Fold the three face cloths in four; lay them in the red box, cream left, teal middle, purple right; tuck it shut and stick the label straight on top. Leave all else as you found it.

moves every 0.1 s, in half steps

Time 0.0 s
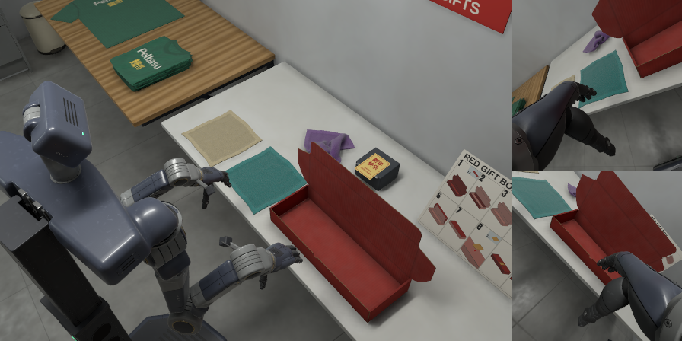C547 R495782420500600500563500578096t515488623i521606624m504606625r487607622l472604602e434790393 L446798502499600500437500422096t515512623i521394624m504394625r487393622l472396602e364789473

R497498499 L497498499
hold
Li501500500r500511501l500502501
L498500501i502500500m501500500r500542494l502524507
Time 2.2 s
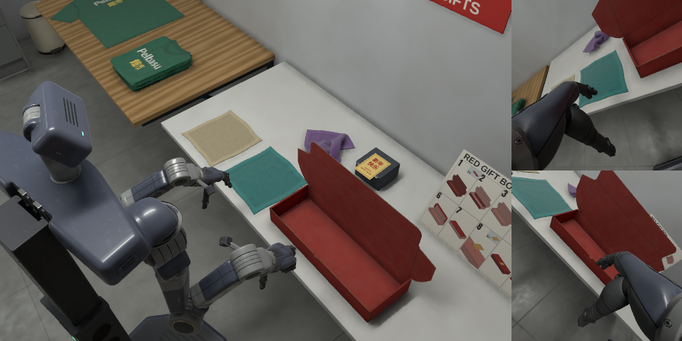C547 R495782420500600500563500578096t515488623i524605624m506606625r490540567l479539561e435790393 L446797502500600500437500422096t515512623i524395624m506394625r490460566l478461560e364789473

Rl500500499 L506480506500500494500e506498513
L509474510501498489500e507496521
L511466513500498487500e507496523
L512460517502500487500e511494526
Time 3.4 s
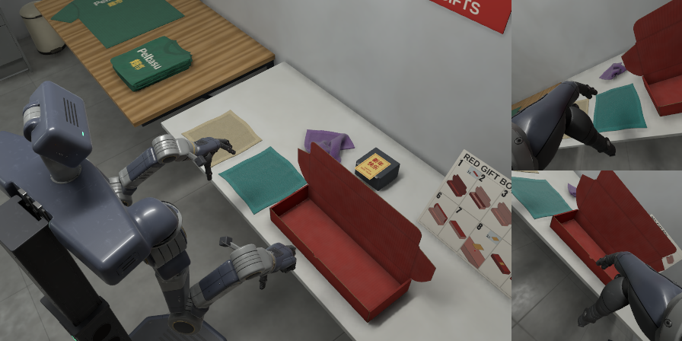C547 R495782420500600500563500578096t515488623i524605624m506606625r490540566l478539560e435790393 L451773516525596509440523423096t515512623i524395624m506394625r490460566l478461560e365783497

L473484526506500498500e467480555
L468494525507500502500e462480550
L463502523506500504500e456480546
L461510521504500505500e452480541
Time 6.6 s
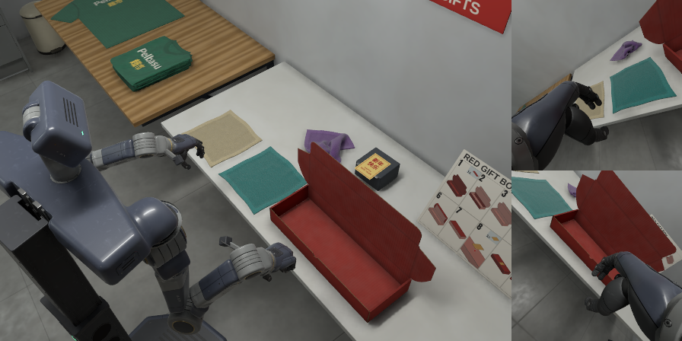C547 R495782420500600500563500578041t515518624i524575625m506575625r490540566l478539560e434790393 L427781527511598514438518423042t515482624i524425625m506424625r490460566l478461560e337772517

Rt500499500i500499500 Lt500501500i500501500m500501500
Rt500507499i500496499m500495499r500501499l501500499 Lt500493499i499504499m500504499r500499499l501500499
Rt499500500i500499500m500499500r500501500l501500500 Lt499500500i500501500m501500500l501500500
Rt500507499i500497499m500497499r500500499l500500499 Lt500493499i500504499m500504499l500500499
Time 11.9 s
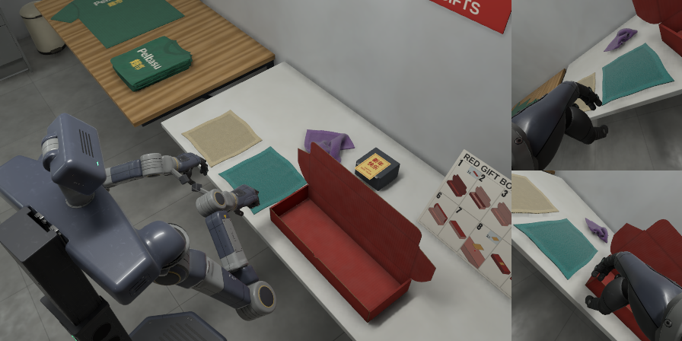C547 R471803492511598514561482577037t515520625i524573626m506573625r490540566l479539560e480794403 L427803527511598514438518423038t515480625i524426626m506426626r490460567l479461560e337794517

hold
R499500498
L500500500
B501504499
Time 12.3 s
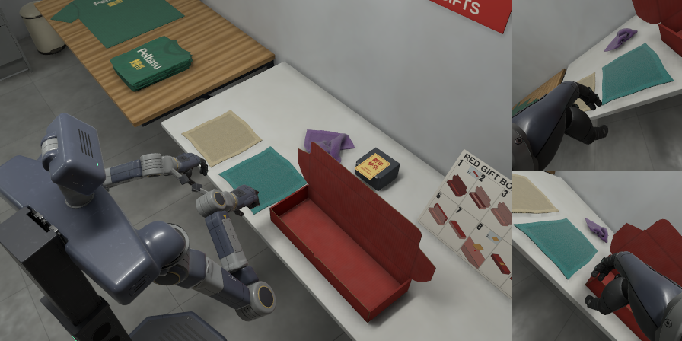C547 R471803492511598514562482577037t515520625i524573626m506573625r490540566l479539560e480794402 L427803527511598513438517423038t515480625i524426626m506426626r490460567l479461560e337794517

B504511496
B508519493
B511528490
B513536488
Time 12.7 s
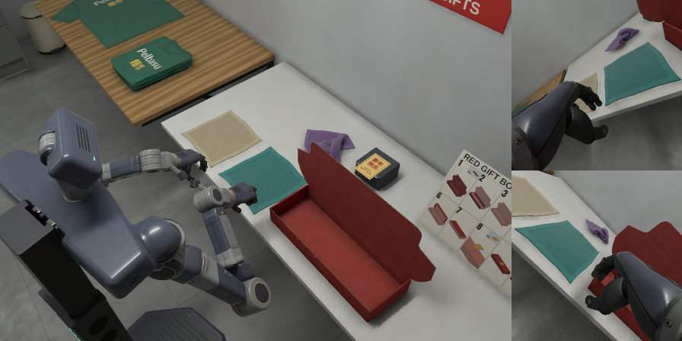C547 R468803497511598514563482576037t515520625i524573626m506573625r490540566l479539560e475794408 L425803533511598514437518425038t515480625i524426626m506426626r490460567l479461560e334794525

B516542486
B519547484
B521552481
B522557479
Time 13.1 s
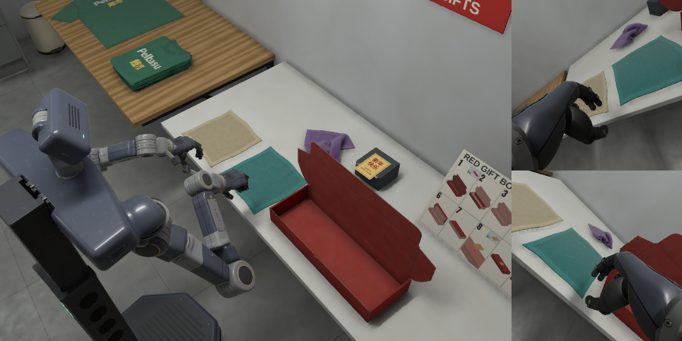C547 R461803512512598513567482572037t515520625i524573626m506573625r490540566l479539560e464794422 L420803550512598513433517428038t515480625i524426626m506426626r490460567l479461560e329794546

B523560479
B525562479
B525563478
B525563477
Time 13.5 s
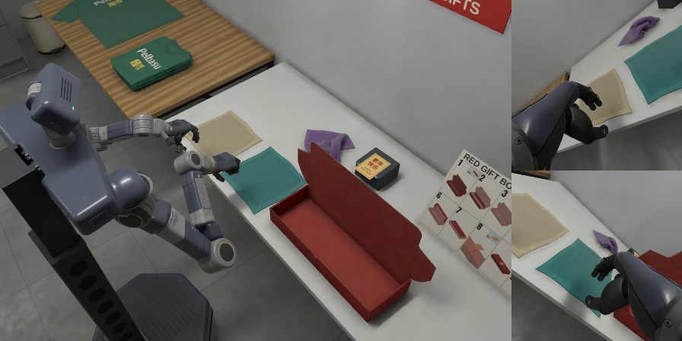C547 R452803533513598512571482568037t515520625i524573626m506573625r490540566l479539560e449794442 L414803573513598512428517432038t515480625i524426626m506426626r490460567l479461560e323794575

B524562478
B523560479
B522556481
B520551482
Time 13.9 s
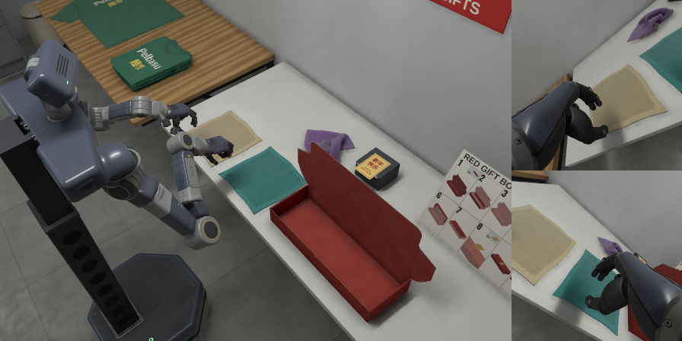C547 R445803553514598511576482563037t515520625i524573626m506573625r490540566l479539560e436794463 L410803596514598511424517437038t515480625i524426626m506426626r490460567l479461560e320794604

B518546484
B516540486
B513534488
B510526490
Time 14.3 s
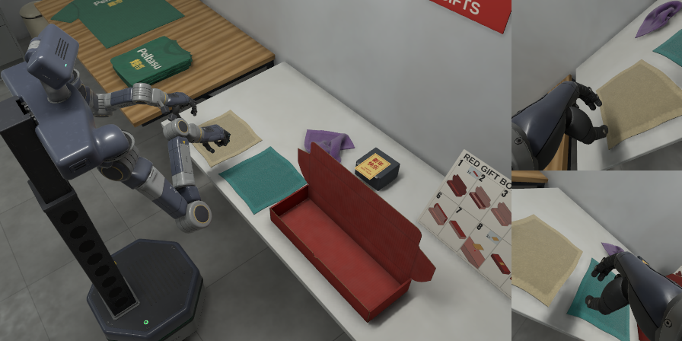C547 R442803567514598510579482559037t515520625i524573626m506573625r490540566l479539560e429794477 L408803612514598510421517441038t515480625i524426626m506426626r490460567l479461560e318794623

B507518493
B504510497
hold
hold
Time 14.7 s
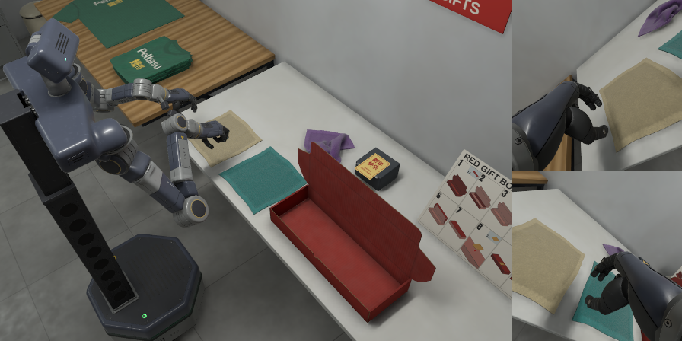C547 R441803571514598510579482558037t515520625i524573626m506573625r490540566l479539560e426794481 L408803616514598510421517442038t515480625i524426626m506426626r490460567l479461560e318794629

hold
hold
hold
R517530532496494506500t500497500i500503500m500503501 L523530526496508506500t500503500i500498500m500498500
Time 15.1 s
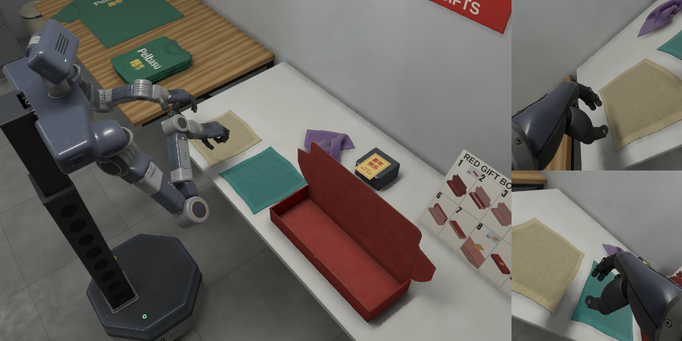C547 R441803570514598510579482558037t515520625i524573626m506573625r490540566l479539560e427794481 L408803616514598510421517442038t515480625i524426626m506426626r490460567l479461560e318794629

R535560562490490509500t500494500i500506500m500507501 L550560549493516511500t500506500i500494500m500494500
R541572575491488511500m500506500 L560572560494518513500
R541574575491486511500e526482546 L560574560494518513500e520478523
R538576570491488511500e524480549 L554576556493516511500e526478521
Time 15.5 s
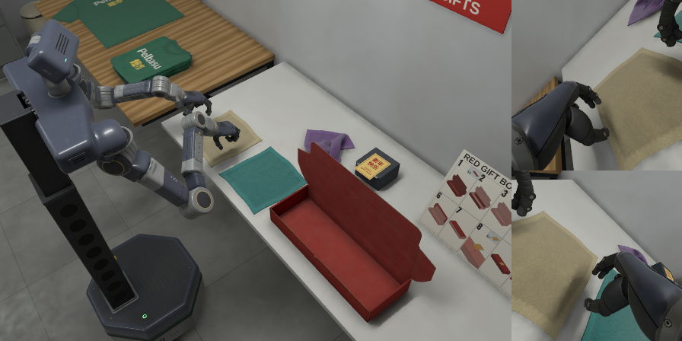C547 R449819586505600503575494566048t515515625i524579626m506579625r490540566l479539560e431792490 L420818627505600504413506452049t515485625i524421626m506421626r490460567l479461560e320791632

R533572561492490509500e516484549 L548574550492514509500
R521558537497494505500e506494530 L529558530496510506500
R507542515501496502500 L510540511
R498530501 L500530500
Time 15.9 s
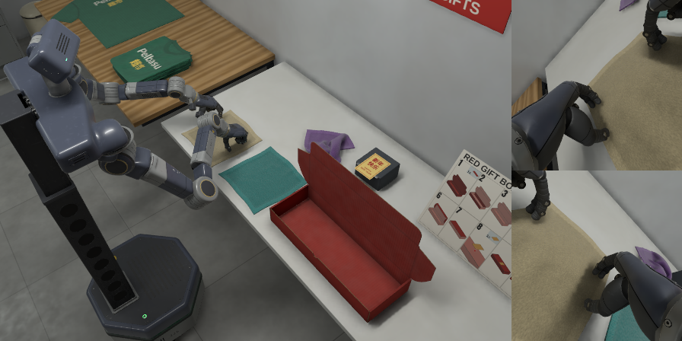C547 R454832595500600500571500570049t515515625i524579626m506579625r490540566l479539560e433790497 L427832634500600499409499459050t515485625i524421626m506421626r490460567l479461560e324789634

R497522499 L497522499
R499512498 L500512500
Ri500501500 L500510500
hold
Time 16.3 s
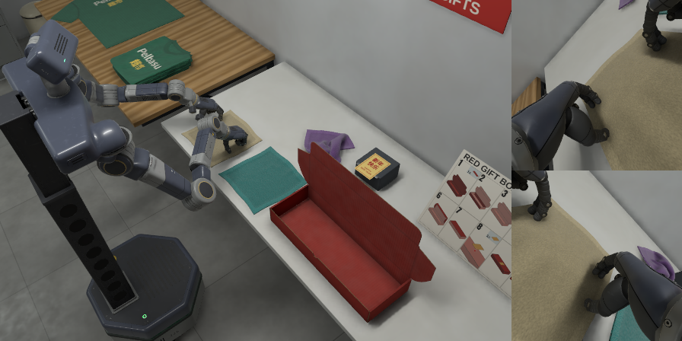C547 R454834595500600500571499570049t515515624i524579625m506579625r490540566l479539560e432791497 L427834634501600500409501458050t515486625i524421626m506421625r490460567l479461560e324790633

Rt501499500
Rt501505500i500496500m500496501 Lt501494500i500504500m500504500
R499508498i500495500 L497506499t501493500i500505500m500505500
R499504498m500495500 Li500505500
Rt500505500i500495500m500495500 L498506501t500495500i500505500m500505500
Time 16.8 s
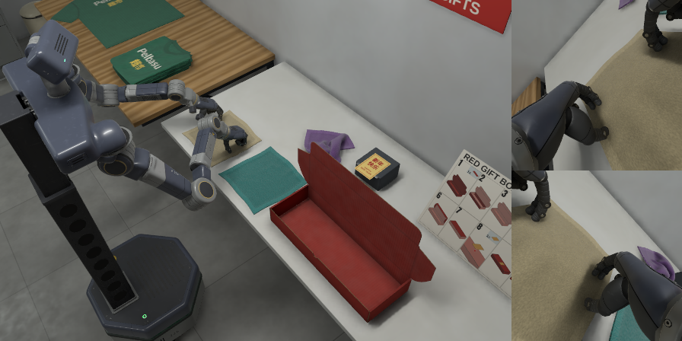C547 R454834595500600500571500571044t515517625i524575625m506576626r490540566l479539560e432791497 L427834634501600500409501459042t515482625i524425626m506425625r490460567l479461560e324790633

Rt500505500i500495500m500494500 Lt500495500i500505500m500505500
Ri500495500 Li500506500
Rt500505500i500495500m500495500 Lt500495500i500506500m500505500
Rt500505500i500495500m500494500 Lt500495500i500506500m500505500
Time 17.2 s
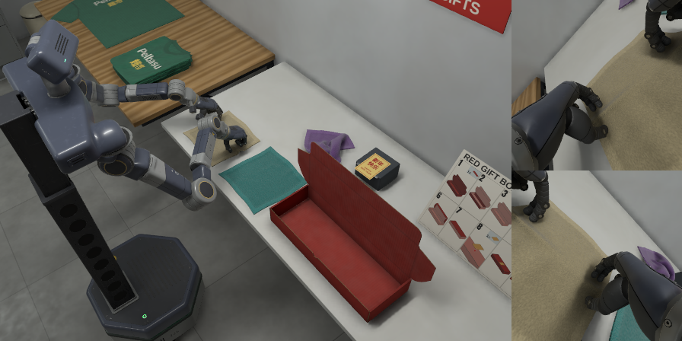C547 R454834595500600500571500571035t515520625i524570626m506570626r490540566l479539560e432791497 L427834634501600500409500459034t515479625i524430626m506430625r490460567l479461560e324790633

Rt500505500i500494500 Lt500494500i500506500
Rt500506500i500494500m500494500 Lt500494499i500506499m500505500
Rt500506500i500494500m500494500 Lt500494499i500507499m500505500
Rt500506500i500494500m500494500 Lt501494500i500506500
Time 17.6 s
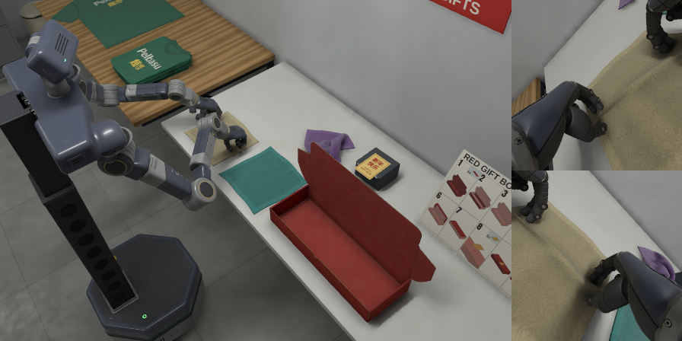C547 R454833595500600500571500571024t515525625i524564626m506564626r490540566l479539560e432791497 L427834634501600500409500459023t514474624i524437625m506436625r490460567l479461560e324790633

Rt500507500i500494500m500494500 Lm500504500
Rt501507500i500494500m500494500 Lt500496500i499505500m500504500
Rt501507499i500493499m500494499 Lt500495500i499507500m500504501
Rt501507499i499493499m500494499 Lt500494499m500505500
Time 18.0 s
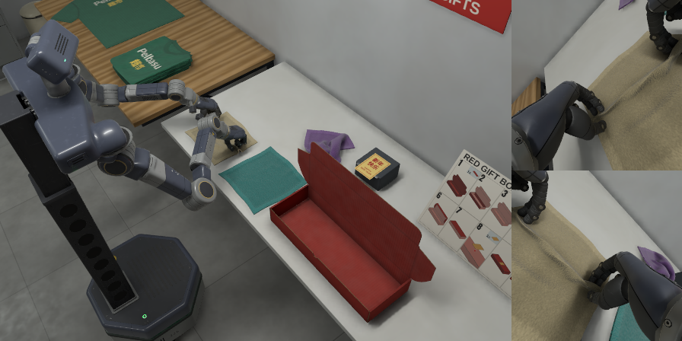C547 R454833595500600501571500571011t515531625i524557626m506557626r490540566l479539560e432791497 L427834634501600500409501459014t515470625i524441626m506440625r490460567l479461560e324790633

R499502498t500506500i499493500m500494500 L498502501t500494500i500507499m500505500
R499486498t500505500m500495500 L496488499t500494500i500508499m500506500
R501466496t500506500i500493499m500494500 L496468499t500495500i500507499m500505500
R501442497501500497500t500508499i500493498m500493499 L498440501501498497500t500494500i499507499m500506500
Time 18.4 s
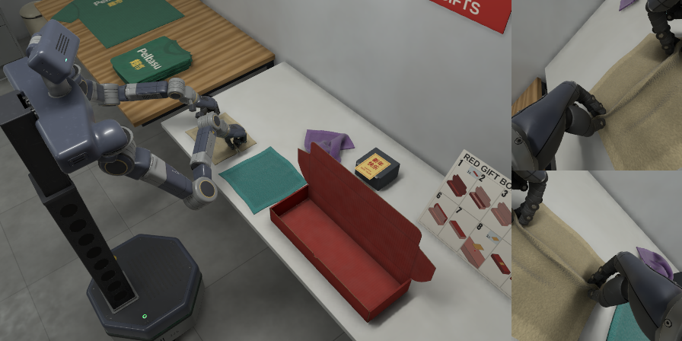C547 R454830595500600500571500570004t515534626i524553626m507552626r490540566l479539560e433790497 L427831634500600500409500458004t515465625i525448626m506446626r490460567l479461560e324789633

R502424499503498495500t500507498i499495498m500497498l500500499e523474505 L497422499503498495500t500493499m500506499e507474523
R504414501504498494500t500514496i497492497m499493496r500500498l500500498e528466508 L498412501503498495500m500507499e511466526
R510410505505498496500t501520494i496490496m498490495r500500497l501500497e529462512 L504410505503498495500t500491497i498505498m499504497r500500499l500500499e519464525
R521412514503496497500t502522493i497490496m498490495 L517410513503496495500t501485495i497508497m499507496r500500497l500500498
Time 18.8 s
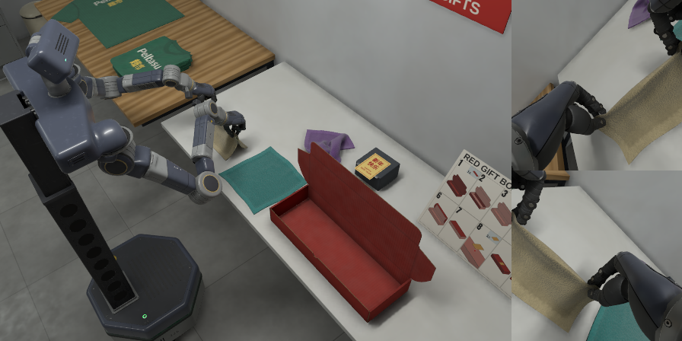C547 R455812596503600503570495571002t515534626i524550625m507552626r490540565l479539558e438783499 L427812635504600501410505457002t515465626i525449626m507448627r490460566l479461560e326783638

R528418520503496497500r500500497l501501497 L523418520503498497500t502480493i497511496m498509495l501500497
R519448513r500500497 L516450511t502480493i497511496r500500497
R507482502l500500498 L503482503r500500497l501499497
Rm500490495r500500497l500500498 Lm500509495r500500497
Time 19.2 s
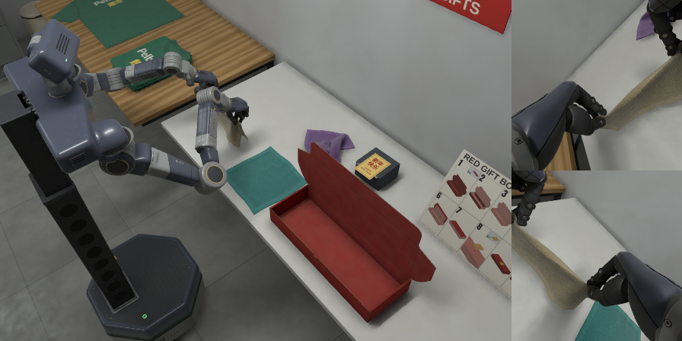C547 R460801599505600505569493572001t515534626i525549625m506551627r490540562l479540555e442778502 L431801638506600503410506456000t515464625i525450626m505449626r490460563l479461557e331777641

Rl500500498 Lr500500497l500500498
Rr500500497l500501498 L498502501r500500497l500500498
Rr500501497l500501498 Ll500500498
Rl500501498 Lr500499497l500499498
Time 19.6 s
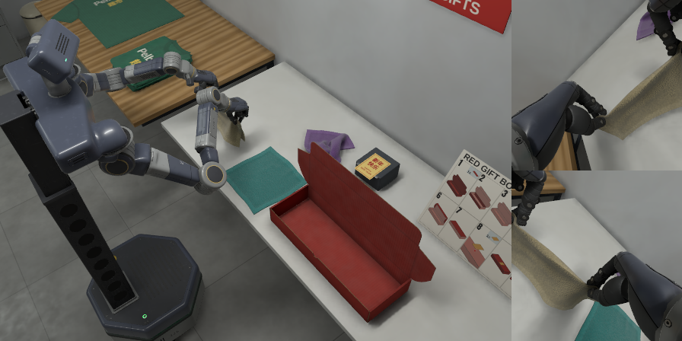C547 R460800599505600505569493572001t515534626i525549625m507551627r490540558l479540553e442778502 L431801638506600503410506456000t516464625i526450626m507449626r490460559l479460554e331777641

R499504496 L497504499l500499498
R491532490r500501499l500501499 L489532493l500499498
R480562483498500501500l500501499e481530481 L479562486499498503500r500499498e475532483
R468570475497500503500r499501499e477536474 L467570477l500499499e466536480
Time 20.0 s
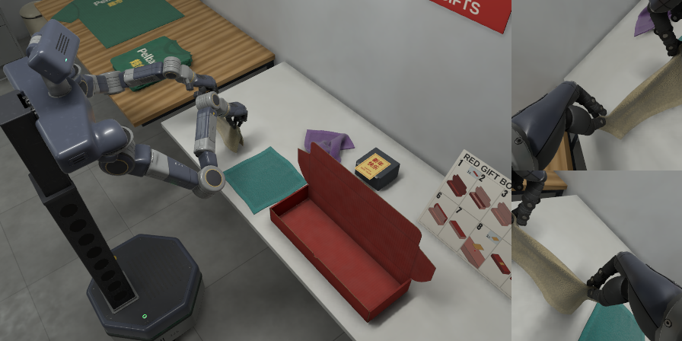C547 R457807597504600504569494572001t515534626i525549625m507551627r490542557l478542551e440781500 L429807636505600502411505455000t516464625i526450626m507449626r490459557l478459552e329781640

R460566467497500503500r499501499e471540470 L456566470499500504500r499499499
R452562463495500504500e469540470 L450562464497500505500r499499499
R450556462495500504500r500501499e467536471 L448558462496500506500
R452550463497500503500e467534469 L450552464497500505500
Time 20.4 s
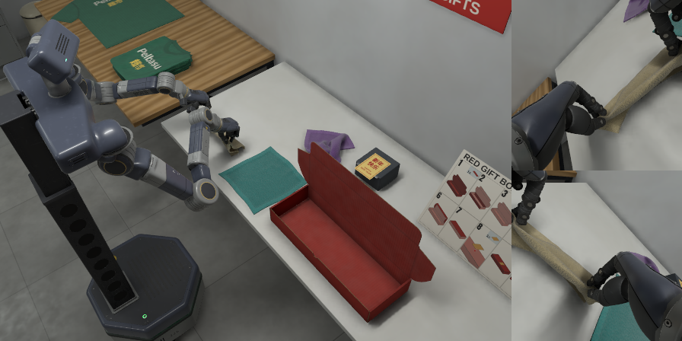C547 R448821590501600501569498573001t515534626i525549625m507551627r490542556l478542551e433790493 L419821629502600500411502455000t515464625i526450626m507449626r490458556l478458551e319789634

R455546464497500503500e465532469 L453546465499500504500r500499500
R457540466e465528471 L456540468
R460534469e468524473 L461532471
R475520481 L475520481
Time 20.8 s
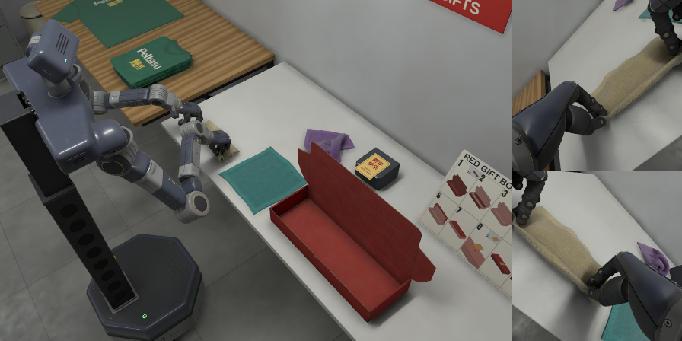C547 R438830583500600500569500572001t515534626i525549625m507551627r490543556l478542551e425796487 L410830622500600500411500455000t515464625i526450626m507449626r490457556l478458551e310796627

R491506492
hold
hold
hold
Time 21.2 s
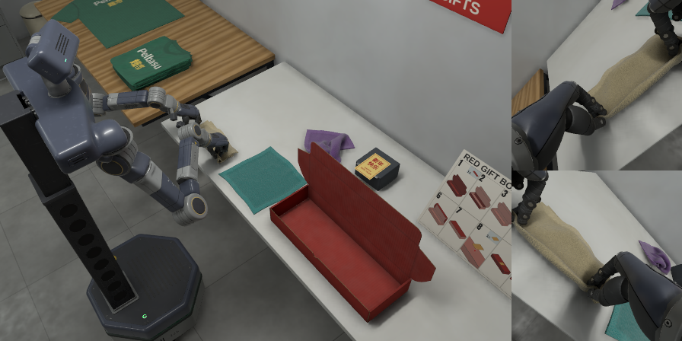C547 R437831582500600500569500573001t515534626i525549625m507551627r490543556l478542551e425797486 L409831621500600500411500455000t515464625i525450626m507449626r490457556l478458551e309796626

hold
Rt501516495i497496499m499496497r500500501l500499501 Lt501485495i497505498m499504497r500500501l500500501
Rt500497499i502516503m500514500r500500503l500500503 Lt500501498i500491501m500490499r500501502
Rt500477499i502534502m500531500r500498508l501498504 Lt500517499i500478501m500479500r500502505l501502504
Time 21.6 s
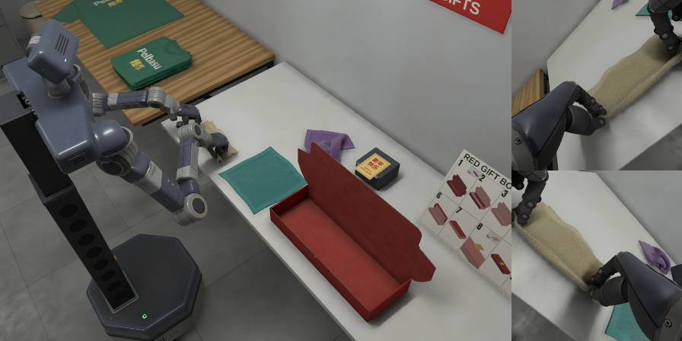C547 R437831582500600500569500573003t515534626i525551626m507553626r490543557l478541552e425797486 L409831621500600500411500455001t515465625i525450626m506447625r490457557l478458552e309796626

Rt500471499i501534500m499534500r500498506l501498507 Lt500522499i499472500m500475500r500502508l501503507
Rt500474499i499527497m499524499 Lt500520500i499476498m500480500
Rt500488499i497513497m499512498r500500502 Lt500510500r500501505
Rm500504499r500500502l500500502 Lr500500502l500500502
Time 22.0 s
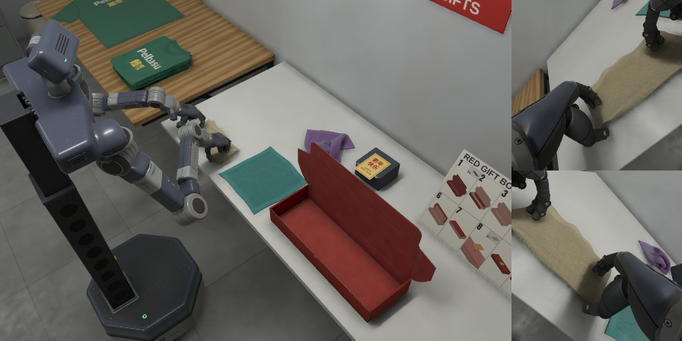C547 R437831582500600500569500573066t515506625i525587626m506587626r490541563l479539558e425797486 L408831621500600500411500455049t515485624i524421626m507421625r490459565l479461558e309796626

Rr500500502 Li500499500
Rr500500502
Lt500499500
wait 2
R499482498 L497482499
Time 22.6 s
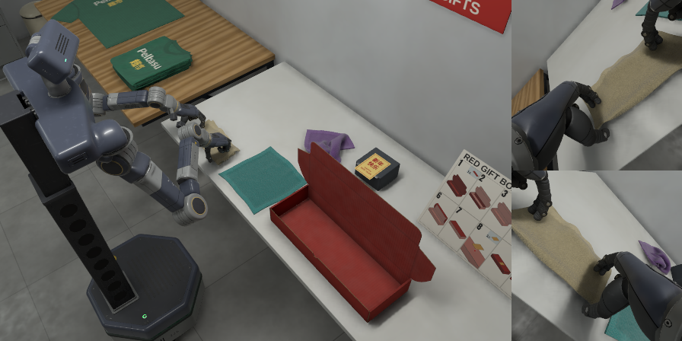C547 R437831582500600500569500573068t515505624i524588625m506588625r490541566l478539560e425797486 L408831621500600500411500455050t515486624i524420626m507420625r490459566l478461560e309796626

R499454498 L497454499
R496434501500496500500 L496430501
R494430506500488500500 L494418506
R492440515500472500500e540464512 L490424516501498497500e513472532
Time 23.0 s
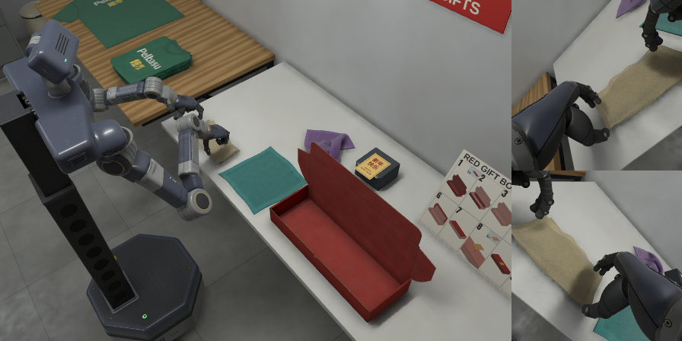C547 R437818583500600500566500575068t515505624i524588625m506588625r490541566l478539560e429793489 L408817622500600500411500455050t515486624i524420626m507420625r490459566l478461560e312793630

R487456523500454500500e540460506 L485440526501494497500
R486470528500446500500 L479458532501492497500
R484480528500444500500 L479470532503492497500
R484486528502442499500 L481476532503494497500
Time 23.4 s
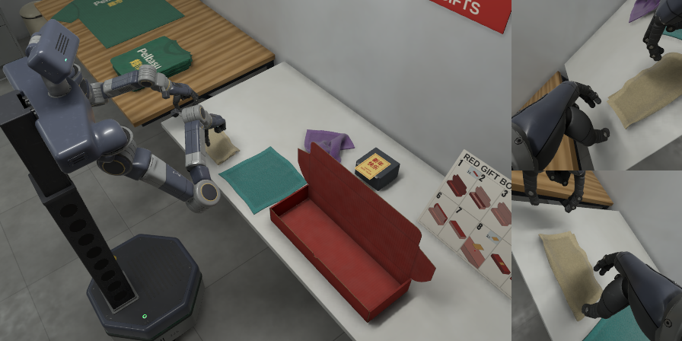C547 R434811589500600499532501595068t515505624i524588625m506588625r490541566l478539560e437785491 L404807629502600501413503451050t515486624i524420626m507420625r490459566l478461560e310789634

R486490528502442499500 L481480532501494497500
R486490528501444502500 L481486532501494497500
R485492526501444502500 L481488532503492497500
R483494526502442499500 L481490532503492497500
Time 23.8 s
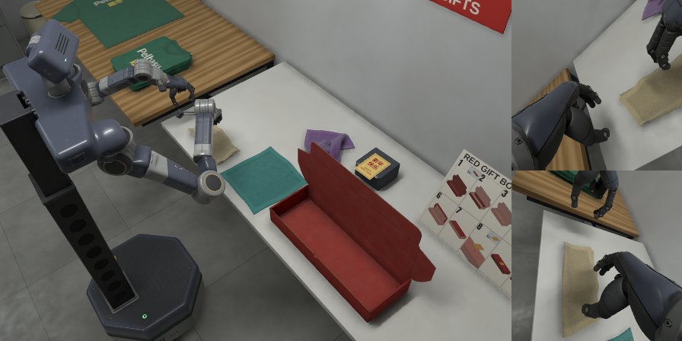C547 R431809595500600500489500599068t515505624i524588625m506588625r490541566l478539560e442779496 L400804636505600503416505446050t515486624i524420626m507420625r490459566l478461560e306788633

R484496528502442499500e516472541 L481492532501494497500
R484498528500444500500 L481494532501494497500e479496499
R486496528500444500500 L480496534503492497500e478496497
R488498521502458499500 L485498524501494497500
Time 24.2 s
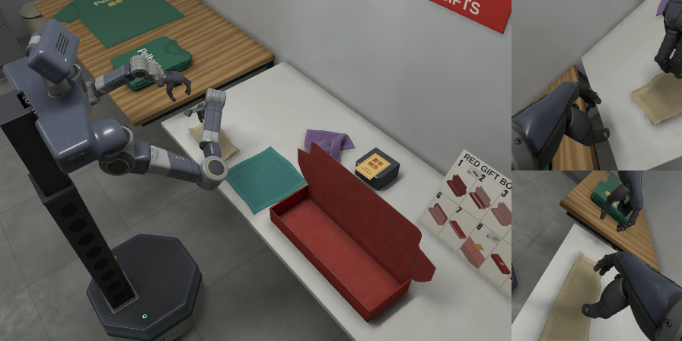C547 R428809602500600500447500585068t515505624i524588625m506588625r490541566l478539560e444773506 L396802644507600505419508442050t515486624i524420626m507420625r490459566l478461560e301788632

R494498508502482499500 L492500509
hold
hold
R499500496500500500500
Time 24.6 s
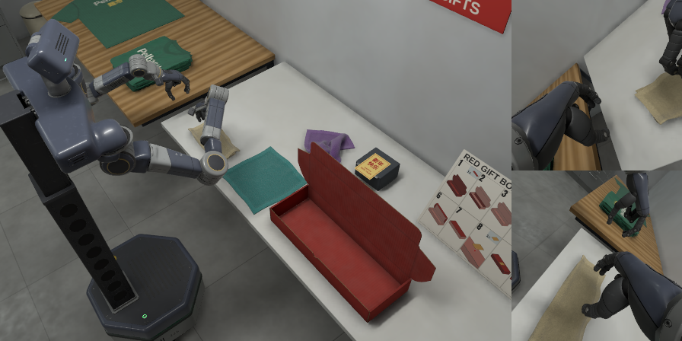C547 R427808603500600500441500581068t515505624i524588625m506588625r490541566l478539560e444772509 L396802645507600505420508441050t515486624i524420626m507420625r490459566l478461560e300788632

hold
hold
L501498496
L501498496
